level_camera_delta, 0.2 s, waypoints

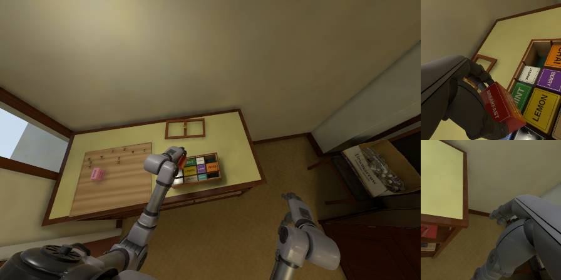R 318 680 23, 0 100 0, 34 0 94, 96, tips 15 -12 123, 26 105 124, 5 106 125, -16 106 122, -40 102 103. L -170 757 276, -1 100 1, -42 0 -91, 65, tips 15 -7 125, 24 -87 126, 5 -87 125, -12 -42 56, -28 -39 51. Base. Camera 1783, 0 88 47, 100 0 0

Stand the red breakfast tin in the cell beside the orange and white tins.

R500500500500500500500t500500500 L551503514499533499486t501483499i499508500m500511499r500500500l500500500
